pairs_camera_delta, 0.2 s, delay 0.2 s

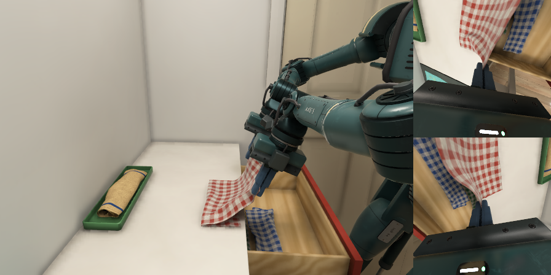R 132 54 835, -38 86 35, -91 -41 -1, 2. L 119 120 641, -37 87 33, 92 39 2, 2. Base. Camera 1208, 0 -95 -32

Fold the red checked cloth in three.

R: position x=+26 y=+23 z=+4 grip=-2 | L: position x=+26 y=+24 z=+6 rotation rx=-0.1 ry=+0.1 rz=-0.1 grip=-2 | base forward=+0 left=+0 turn_left=+0.0
